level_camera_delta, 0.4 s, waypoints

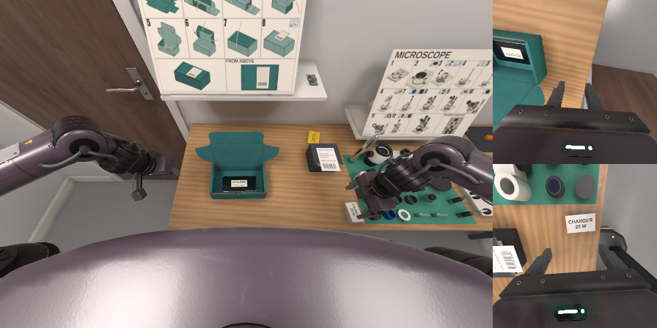R 381 562 173, -1 100 0, 7 0 -100, 93. L -270 523 263, 13 96 26, -99 14 -1, 39. Base. Head 0 60. Camera 670, 0 87 50, 100 0 0

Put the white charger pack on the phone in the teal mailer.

R537552483500499499500 L500501500500500500500 B500499500 E500500
